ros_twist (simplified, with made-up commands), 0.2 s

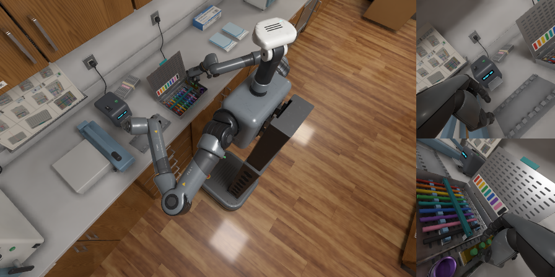R 542 -147 35, 4 4 -100, 80 59 6, 6, tips 16 31 124, 25 63 125, 6 44 73, -13 41 65. L 457 373 173, 1 -1 -100, -100 -1 -1, 10, tips 17 -28 124, 25 -65 125, 6 -44 75, -13 -40 67. Base. Camera -122 539 1121, 26 -36 -90, -76 -65 4

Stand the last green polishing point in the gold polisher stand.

right_twist: {linear: {x: -0.003, y: -0.003, z: 0.024}, angular: {x: 0.00, y: 0.00, z: 0.00}}
right_gripper: {position: 0.008}
right_thumb: {thumb_x: 0.000, thumb_y: -0.014, thumb_z: -0.001}
right_index: {index_x: 0.001, index_y: 0.010, index_z: 0.000}
right_middle: {middle_x: 0.000, middle_y: 0.000, middle_z: 0.000}
right_ring: {ring_x: 0.000, ring_y: 0.000, ring_z: 0.000}
left_twist: {linear: {x: 0.000, y: 0.000, z: 0.000}, angular: {x: 0.00, y: 0.00, z: 0.00}}
left_gripper: {position: 0.011}
left_thumb: {thumb_x: 0.000, thumb_y: 0.000, thumb_z: 0.000}
left_index: {index_x: 0.000, index_y: 0.000, index_z: 0.000}
left_middle: {middle_x: 0.000, middle_y: 0.000, middle_z: 0.000}
left_ring: {ring_x: 0.000, ring_y: 0.000, ring_z: 0.000}
cmd_vel: {linear: {x: 0.000, y: 0.000}, angular: {z: 0.00}}
